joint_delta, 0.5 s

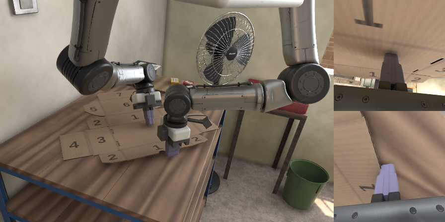R joints -29 -1 -46 102 -21 -82 152, 94 28 864, 0 0 -100, -96 29 0, 0. L joints 28 3 -77 69 51 -95 48, 274 -30 862, -47 15 -87, -30 -95 0, 0. Torso joints 591. Base. Camera -322 477 1329, 63 -62 -47, -67 -74 8

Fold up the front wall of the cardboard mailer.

R512500508571512428467500 L497498498487498509494500 B500500500
